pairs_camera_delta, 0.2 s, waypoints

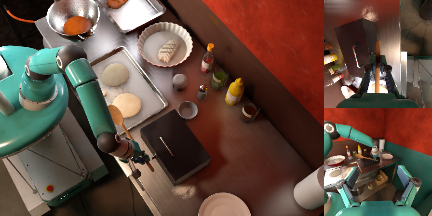R -529 119 1053, 99 2 12, 4 86 -50, 96. L -67 188 1305, 43 36 83, -84 50 21, 11. Camera 1384, 1 -45 -89

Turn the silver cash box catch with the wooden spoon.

R: position x=+0 y=+0 z=+0 | L: position x=-4 y=-27 z=+4 rotation rx=+9.5 ry=-0.5 rz=+0.3 grip=-11
